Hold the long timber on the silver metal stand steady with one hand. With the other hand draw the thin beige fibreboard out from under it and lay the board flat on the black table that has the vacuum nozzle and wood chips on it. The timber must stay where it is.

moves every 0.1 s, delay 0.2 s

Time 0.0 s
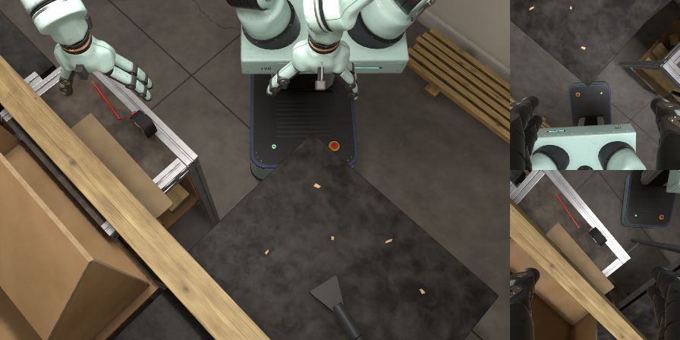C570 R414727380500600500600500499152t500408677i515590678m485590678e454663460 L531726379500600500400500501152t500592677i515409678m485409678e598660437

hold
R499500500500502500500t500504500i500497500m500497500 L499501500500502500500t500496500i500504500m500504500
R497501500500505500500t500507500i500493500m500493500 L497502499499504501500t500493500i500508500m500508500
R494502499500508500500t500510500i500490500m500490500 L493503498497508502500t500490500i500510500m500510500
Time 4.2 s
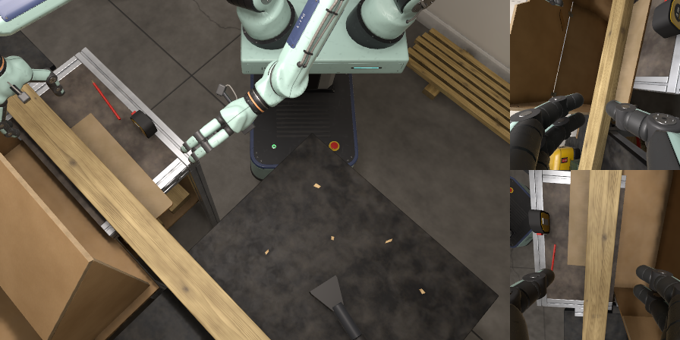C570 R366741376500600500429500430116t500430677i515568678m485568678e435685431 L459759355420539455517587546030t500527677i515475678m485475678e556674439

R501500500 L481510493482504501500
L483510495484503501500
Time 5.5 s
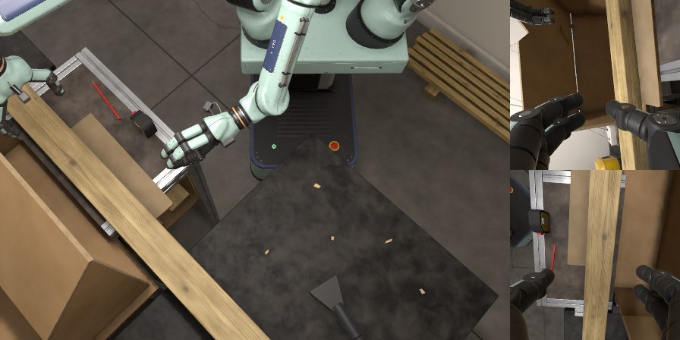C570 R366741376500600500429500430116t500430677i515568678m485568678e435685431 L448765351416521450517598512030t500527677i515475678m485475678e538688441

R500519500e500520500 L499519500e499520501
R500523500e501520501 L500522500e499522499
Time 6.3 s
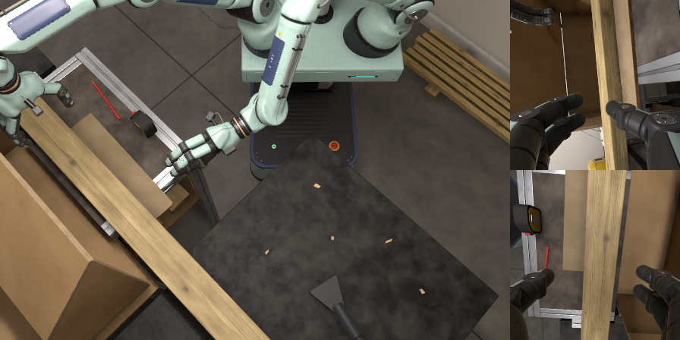C570 R367757376500600500429500430116t500430677i515568678m485568678e435699432 L448780352416521450517598512030t500527677i515475678m485475678e537703441

R500520500e500520500 L500520500e500520500
R501518500e500520500 L500519500e500520500
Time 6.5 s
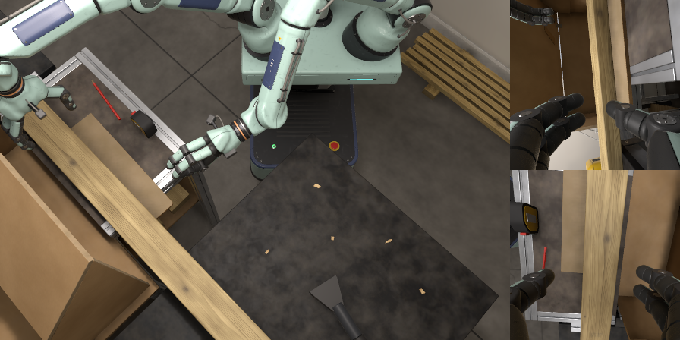C570 R366762376500600500429500430116t500430677i515568678m485568678e435705432 L448786351416521450517598512030t500527677i515475678m485475678e537709441

R501519500e500520500 L501519500e501520500
R500520501e500520500 L501520500e500521500
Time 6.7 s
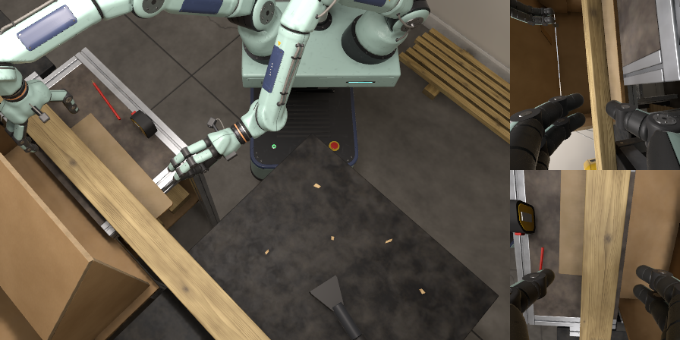C570 R366767376500600500429500430116t500430677i515568678m485568678e435710432 L448790351416521450517598512030t500527677i515475678m485475678e537714441

R500520501e500521500 L500520500e500520500
R500521500e500521500 L500520500e500521500
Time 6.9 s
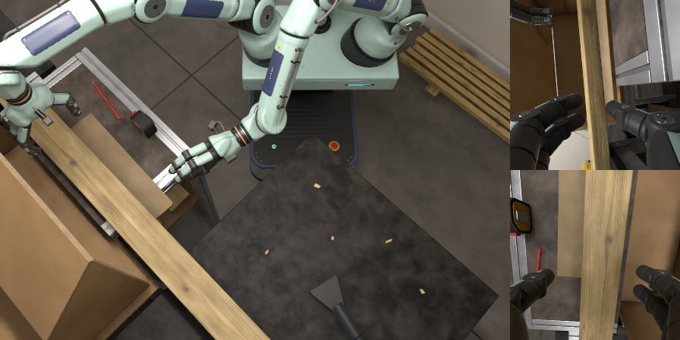C570 R367771376500600500429500430116t500430677i515568678m485568678e435714432 L448794351416521450517598512030t500527677i515475678m485475678e537718441

R500520500e500521500 L500519500e500520500
R501519500e500520500 L500519501e500520500
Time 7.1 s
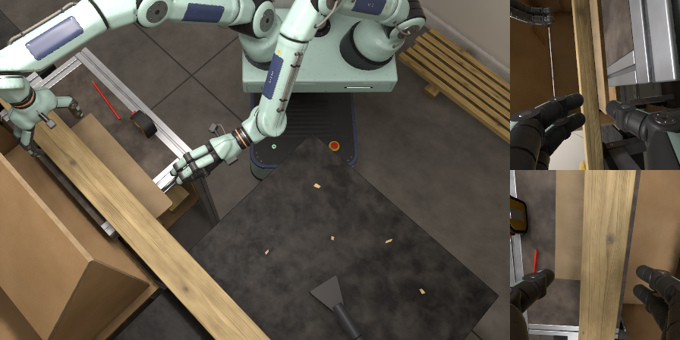C570 R366775376500600500429500430116t500430677i515568678m485568678e435718432 L448799351416521450517598512030t500527677i515475678m485475678e537723441

R500516500e500521500 L500517501e501519501
R500511500e500519499 L501512500e502515502
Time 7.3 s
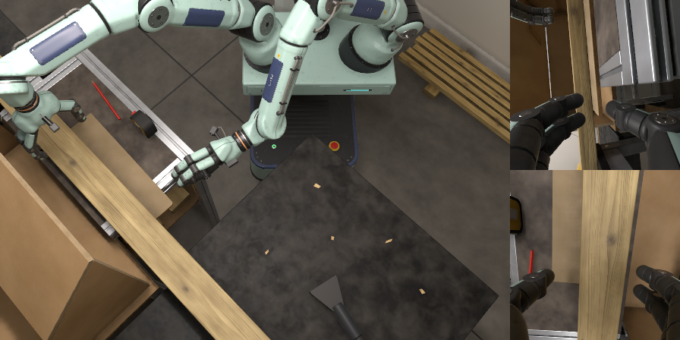C570 R366780376500600500429500430116t500430677i515568678m485568678e435723432 L448803351416521450517598512030t500527677i515475678m485475678e537727441

R500505500e500511499
hold
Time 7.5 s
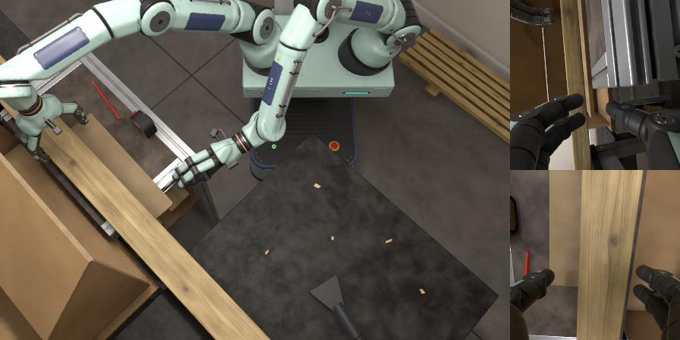C570 R366783376500600500429500430116t500430677i515568678m485568678e435727432 L448807352416521450517598512030t500527677i515475678m485475678e538730441

hold
hold
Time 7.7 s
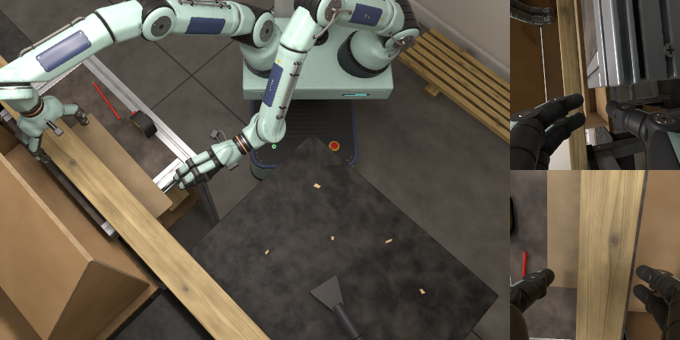C570 R366784376500600500429500430116t500430677i515568678m485568678e435728432 L448807351416521450517598512030t500527677i515475678m485475678e538730442

hold
R499504497 L495500496
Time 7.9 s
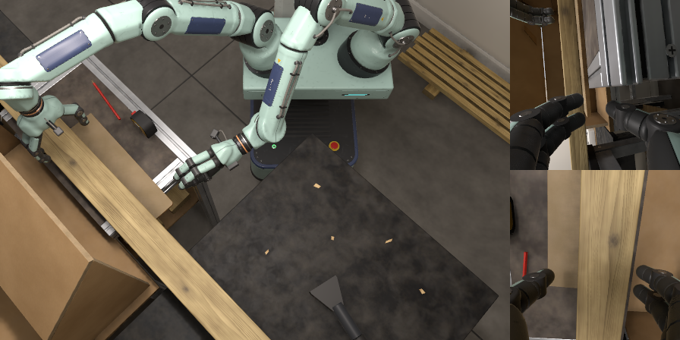C570 R366784376500600500429500430116t500430677i515568678m485568678e435728432 L448807351416521450517598512030t500527677i515475678m485475678e538730442

R497509494 L489500491
R494516491 L483500485
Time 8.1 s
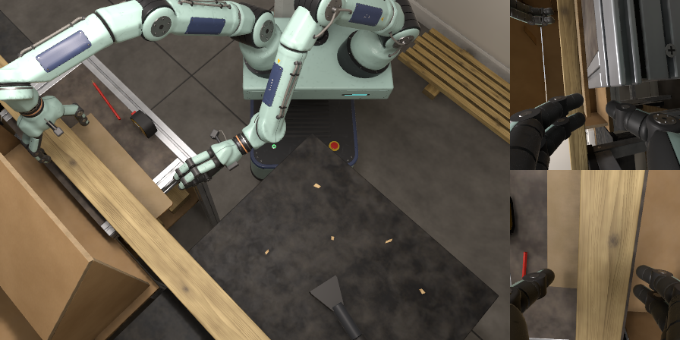C570 R366784376500600500429500430116t500430677i515568678m485568678e435728432 L448807351416521450517598512030t500527677i515475678m485475678e538730442

R494519492t500505500i500498500m500498500 L479500482500500501500
R497520495t500508500i500494500m500494500 L478499481
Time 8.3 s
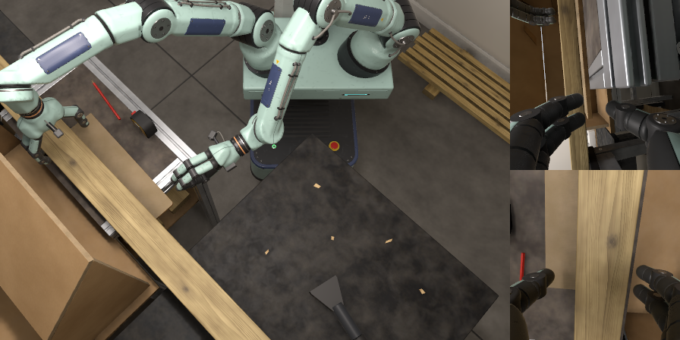C570 R365786374500600500429500430116t500430677i515568678m485568678e433730429 L445807349416521450517598512030t500527677i515475678m485475678e536733439

R499521498t500511500i500491500m500491500 L480500481
R500517500t500509500i500489500m500489500 L481499481e492517489
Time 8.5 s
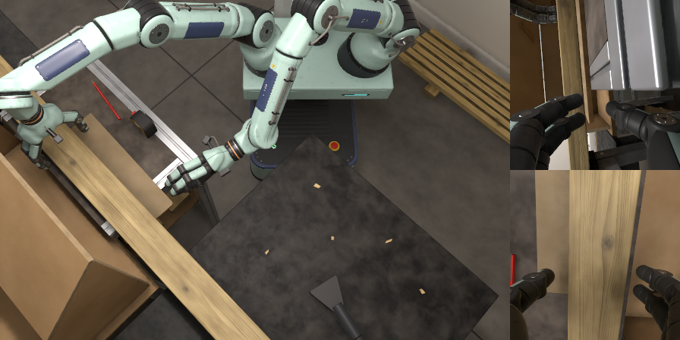C570 R364789373500600500429500430115t500431677i515568678m485568678e433732429 L441807346416520450516598512030t500527677i515475678m485475678e536735438

R500512500t500506500i500489500m500489500 L481500482t500497500i500502500m500502500e492518490
R501506500t500504500i500489500m500489500 L484500485t500494500i500506500m500506500e494515491
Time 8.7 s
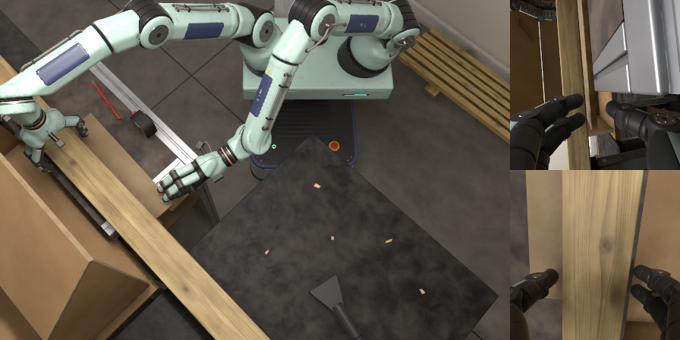C570 R364795373500600500429500430100t500439677i515562678m485562678e432731429 L435807341416520450516598512030t500527677i515475678m485475678e533740434

R501503500t500494500i500499500m500499500 L489500490e497511493
Rt500506500i500492500m500492500 L495500495t500494500i500506500m500506500e499506496
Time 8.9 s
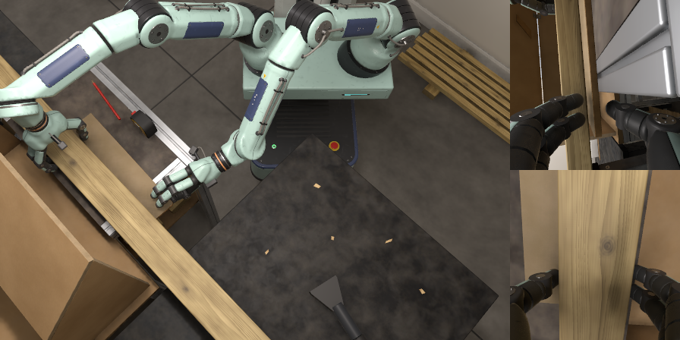C570 R364797373500600500429500430092t500442677i515556678m485556678e433731429 L431807337416520450516598512027t500525677i515476678m485476678e532744432

Rt500520499i500483499m500483499 Lt500494500i500506500m500506500e499502499
Rt500529497i500475498m500475498 L500499500t500494500i500506500m500506500
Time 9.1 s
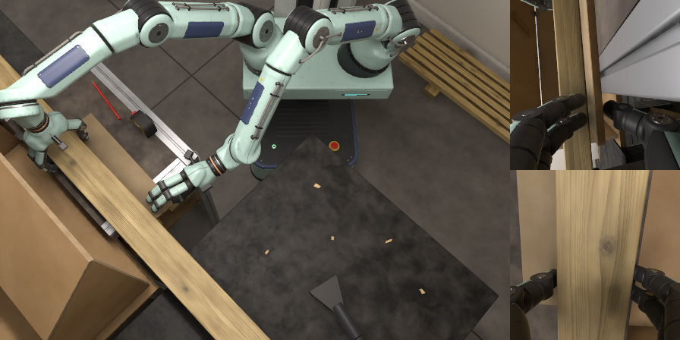C570 R364798372500600500429500430094t500439677i515556678m485556678e433731429 L429807335416520450516598512019t500521677i515480678m485480678e532745431

Lt500494500i500506500m500506500
Rt500531495i500471496m500471496 Lt500494500i500506500m500501500
